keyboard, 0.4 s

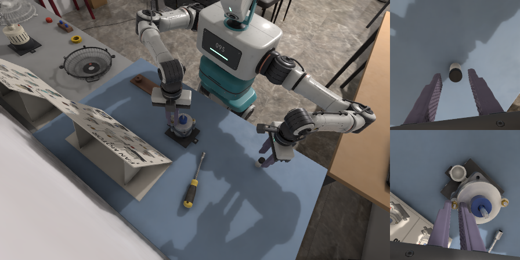R -40 659 437, 0 100 0, 100 0 -4, 14. L 324 691 304, 0 100 0, 2 0 100, 47. Base. Camera 1715, 7 85 52, 100 -8 0

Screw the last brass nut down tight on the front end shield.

R> a10 w1 x1
